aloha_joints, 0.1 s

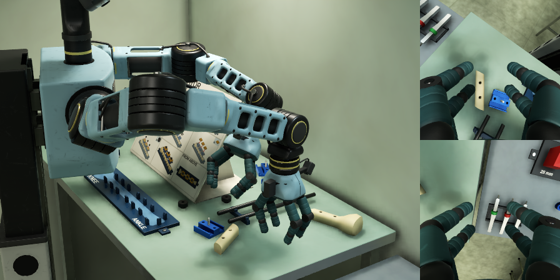R joints -26 119 14 112 -70 68 -92, 422 -360 143, 0 0 -100, 52 -85 0, 44, tips 19 -30 131, 19 30 131, -19 30 131, -19 -30 131. L joints 91 -4 -97 68 -47 75 -152, 351 -170 159, -52 -37 -77, -75 63 21, 44, tips 19 30 131, 19 -30 131, -19 -30 131, -19 30 131. Torso joints 727. Base. Camera 18 -1432 795, 21 90 -37, 97 -23 0
[1.593, -0.066, -1.687, 1.188, -0.819, 1.306, -2.648, 0.39, 0.019, 0.030, 0.131, 0.019, -0.030, 0.131, -0.019, -0.030, 0.131, -0.019, 0.030, 0.131, -0.445, 2.078, 0.251, 1.963, -1.224, 1.186, -1.614, 0.39, 0.019, -0.030, 0.131, 0.019, 0.030, 0.131, -0.019, 0.030, 0.131, -0.019, -0.030, 0.131, 0.727, 0.000, 0.000, 0.000]

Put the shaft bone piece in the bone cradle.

[1.499, -0.075, -1.738, 1.157, -0.870, 1.254, -2.707, 0.40, 0.019, 0.031, 0.130, 0.019, -0.030, 0.131, -0.019, -0.030, 0.131, -0.019, 0.030, 0.131, -0.446, 2.078, 0.252, 1.962, -1.224, 1.185, -1.614, 0.39, 0.019, -0.030, 0.130, 0.019, 0.030, 0.131, -0.019, 0.030, 0.131, -0.019, -0.030, 0.131, 0.727, 0.000, 0.000, 0.000]
